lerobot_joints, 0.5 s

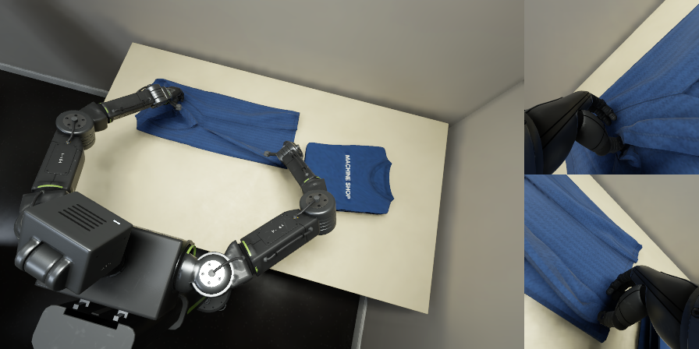R joints 83 49 -122 82 63 -34 56, 554 -306 23, -21 0 -98, 98 -2 -21, 28, tips 13 19 105, 18 60 105, 3 60 105, -11 60 102, -23 62 92. L joints 73 25 -106 55 63 -38 49, 664 190 30, -9 0 -100, -100 2 9, 28, tips 12 -19 104, 18 -60 105, 3 -60 105, -11 -60 102, -23 -62 92. Torso joints 781. Base. Camera 144 -288 1156, 26 4 -96, 26 -97 3
{"right_j1.pos": 82.6, "right_j2.pos": 48.6, "right_j3.pos": -122.2, "right_j4.pos": 82.0, "right_j5.pos": 63.3, "right_j6.pos": -34.0, "right_j7.pos": 55.7, "right_grip.pos": 35, "right_thumb_x.pos": 12.6, "right_thumb_y.pos": 18.8, "right_thumb_z.pos": 104.5, "right_index_x.pos": 17.7, "right_index_y.pos": 59.7, "right_index_z.pos": 105.2, "right_middle_x.pos": 3.2, "right_middle_y.pos": 59.9, "right_middle_z.pos": 105.0, "right_ring_x.pos": -10.7, "right_ring_y.pos": 60.4, "right_ring_z.pos": 102.3, "right_little_x.pos": -23.3, "right_little_y.pos": 62.1, "right_little_z.pos": 91.9, "left_j1.pos": 73.4, "left_j2.pos": 25.3, "left_j3.pos": -105.9, "left_j4.pos": 55.1, "left_j5.pos": 63.5, "left_j6.pos": -37.5, "left_j7.pos": 48.8, "left_grip.pos": 35, "left_thumb_x.pos": 12.2, "left_thumb_y.pos": -19.0, "left_thumb_z.pos": 104.4, "left_index_x.pos": 17.6, "left_index_y.pos": -59.9, "left_index_z.pos": 105.1, "left_middle_x.pos": 3.2, "left_middle_y.pos": -59.8, "left_middle_z.pos": 105.2, "left_ring_x.pos": -10.8, "left_ring_y.pos": -60.5, "left_ring_z.pos": 102.1, "left_little_x.pos": -23.2, "left_little_y.pos": -62.3, "left_little_z.pos": 92.1, "t1.pos": 780.6, "forward.pos": 0.0, "left.pos": 0.0, "turn_left.pos": 0.0}

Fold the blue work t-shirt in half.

{"right_j1.pos": 80.8, "right_j2.pos": 46.4, "right_j3.pos": -120.5, "right_j4.pos": 77.3, "right_j5.pos": 60.8, "right_j6.pos": -31.1, "right_j7.pos": 56.7, "right_grip.pos": 40, "right_thumb_x.pos": 12.6, "right_thumb_y.pos": 16.8, "right_thumb_z.pos": 104.5, "right_index_x.pos": 17.7, "right_index_y.pos": 61.9, "right_index_z.pos": 105.2, "right_middle_x.pos": 3.2, "right_middle_y.pos": 61.9, "right_middle_z.pos": 105.0, "right_ring_x.pos": -10.7, "right_ring_y.pos": 62.3, "right_ring_z.pos": 102.3, "right_little_x.pos": -23.3, "right_little_y.pos": 64.0, "right_little_z.pos": 91.8, "left_j1.pos": 72.3, "left_j2.pos": 21.6, "left_j3.pos": -104.9, "left_j4.pos": 48.4, "left_j5.pos": 63.2, "left_j6.pos": -34.6, "left_j7.pos": 47.0, "left_grip.pos": 41, "left_thumb_x.pos": 12.2, "left_thumb_y.pos": -16.4, "left_thumb_z.pos": 104.4, "left_index_x.pos": 17.6, "left_index_y.pos": -62.2, "left_index_z.pos": 105.1, "left_middle_x.pos": 3.2, "left_middle_y.pos": -61.2, "left_middle_z.pos": 105.2, "left_ring_x.pos": -10.8, "left_ring_y.pos": -62.7, "left_ring_z.pos": 102.1, "left_little_x.pos": -23.0, "left_little_y.pos": -63.6, "left_little_z.pos": 92.1, "t1.pos": 780.6, "forward.pos": -0.2, "left.pos": 0.2, "turn_left.pos": 0.0}
